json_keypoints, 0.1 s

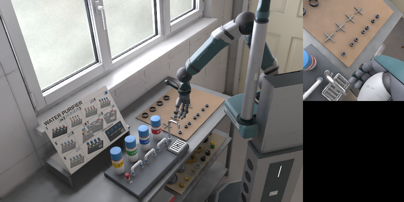R 132 447 232, -38 47 -80, 50 -62 -60, 40, tips 15 20 124, 22 74 125, 5 75 125. Base. Camera -1021 770 1166, 81 -13 -57, -20 -98 -6
{"arm": {"points": [177.1, 390.4, 327.6, 116.9, 465.1, 249.7, 146.8, 428.0, 213.8], "thumb": [15.1, 19.7, 124.1], "index": [21.6, 73.9, 124.9], "middle": [4.5, 74.8, 125.0]}, "base": [0.0, 0.0, 0.000]}

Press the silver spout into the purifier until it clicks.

{"arm": {"points": [170.5, 385.0, 352.5, 109.7, 459.2, 274.5, 139.8, 422.4, 238.8], "thumb": [15.2, 19.5, 124.1], "index": [21.6, 74.0, 124.9], "middle": [4.6, 75.1, 125.3]}}
